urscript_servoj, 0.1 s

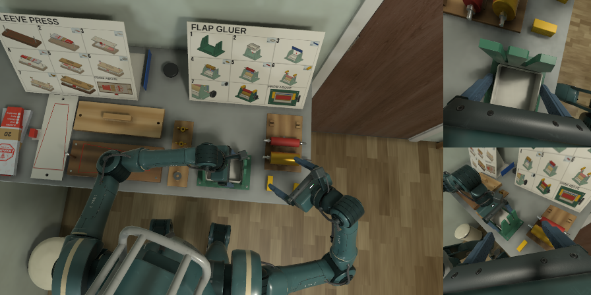R joints 14 60 35 126 -74 98 -11, 356 -314 206, 48 59 -64, 77 -64 -1, 100. L joints 73 -2 -72 90 -107 86 -4, 387 -161 33, 0 -37 -93, -100 0 0, 98. Torso joints 373. Base. Camera 199 -136 1122, 23 1 -97, 8 -100 1
servoj([0.2455, 1.0430, 0.6025, 2.1966, -1.2912, 1.7123, -0.1867]) # right
rq_move(23) # right
servoj([1.2671, -0.0266, -1.2569, 1.5682, -1.8590, 1.4977, -0.0683]) # left
rq_move(28) # left
set_torso([0.373])
set_base([0.000, 0.000, 0.0000])

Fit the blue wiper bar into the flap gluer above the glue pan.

servoj([1.2790, -0.0283, -1.2523, 1.5745, -1.8572, 1.5052, -0.0610]) # left
